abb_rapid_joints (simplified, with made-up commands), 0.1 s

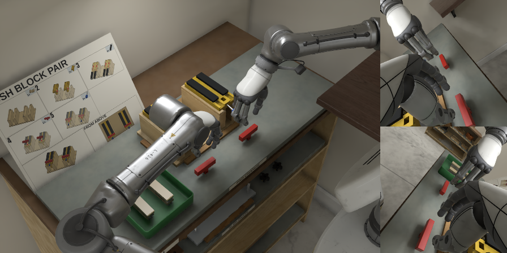R joints 78 82 -72 117 123 -56 -43, 548 -252 122, 1 0 -100, 6 100 0, 35, tips 14 25 134, 26 76 135, 6 77 135, -11 43 71. L joints 80 39 -65 111 90 -59 -2, 557 -75 120, 1 0 -100, -2 100 0, 35, tips 14 -25 134, 25 -76 136, 7 -76 135, -11 -43 71. Torso joints 644. Base. Camera -17 533 1127, 48 -47 -74, -70 -71 -1
T_ROB_R: MoveAbsJ [77.7,81.9,-71.7,117.3,122.9,-55.7,-42.9], v10, fine, tool0;
T_ROB_R: g_MoveTo 34.9;
T_ROB_R: Set_thumb [14.5,25.4,133.8];
T_ROB_R: Set_index [25.7,76.4,135.1];
T_ROB_R: Set_middle [6.3,76.7,135.0];
T_ROB_R: Set_ring [-10.5,43.2,71.2];
T_ROB_L: MoveAbsJ [79.8,38.7,-65.2,111.2,89.7,-58.7,-1.7], v10, fine, tool0;
T_ROB_L: g_MoveTo 34.5;
T_ROB_L: Set_thumb [14.4,-25.3,134.4];
T_ROB_L: Set_index [25.4,-76.1,135.5];
T_ROB_L: Set_middle [6.7,-76.1,135.4];
T_ROB_L: Set_ring [-10.7,-43.4,71.3];
Set_torso [644.1];
Set_base [0.0,0.0,0.0];

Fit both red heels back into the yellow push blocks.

T_ROB_R: MoveAbsJ [75.6,81.7,-72.5,118.5,120.8,-53.0,-42.3], v200, fine, tool0;
T_ROB_R: g_MoveTo 34.6;
T_ROB_R: Set_thumb [14.6,25.4,133.8];
T_ROB_R: Set_middle [7.1,76.8,135.1];
T_ROB_R: Set_ring [-10.5,43.2,71.3];
T_ROB_L: MoveAbsJ [78.0,39.2,-66.4,113.4,87.1,-57.8,0.0], v150, fine, tool0;
T_ROB_L: g_MoveTo 34.8;
T_ROB_L: Set_thumb [14.0,-25.1,134.4];
T_ROB_L: Set_index [25.4,-76.1,135.6];
T_ROB_L: Set_middle [6.7,-76.0,135.4];
T_ROB_L: Set_ring [-10.7,-43.4,71.4];
